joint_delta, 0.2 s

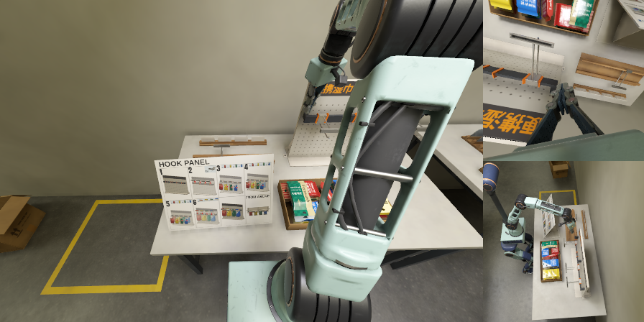R joints 11 23 -5 81 6 67 -46, 583 -130 353, 19 1 -98, -47 88 -8, 0. Torso joints 322. Base. Camera -2 134 716, 66 -1 -75, -2 -100 0

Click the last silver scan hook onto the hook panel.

R474491541522469515391530 B500500500
